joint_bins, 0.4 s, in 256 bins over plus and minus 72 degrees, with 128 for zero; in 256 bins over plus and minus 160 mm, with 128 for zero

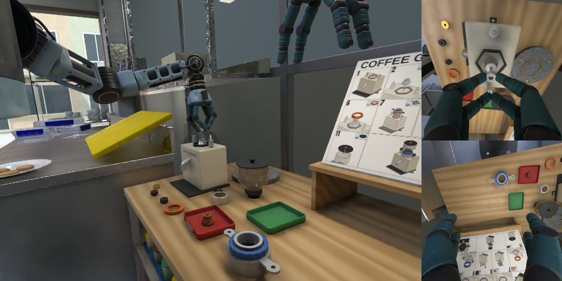R joints 98 12 -74 57 -93 109 136, 564 -78 389, 0 0 -100, 0 100 0, 112, tips 19 -66 131, 19 66 131, -19 66 131, -19 -66 131. L joints 53 54 -36 72 -108 100 19, 534 417 218, 4 -17 -98, 97 23 0, 12, tips 18 13 131, 19 -15 131, -19 -7 128, -19 6 129. Torso joints 738. Base. Camera 256 -387 324, 35 92 -18, 93 -36 -6

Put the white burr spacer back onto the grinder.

128 128 128 128 128 128 128 255 128 128 128 128 128 128 128 128 128 128 128 128 126 128 128 128 128 126 128 0 128 128 128 128 128 128 128 128 128 128 128 128 128 128 128 128
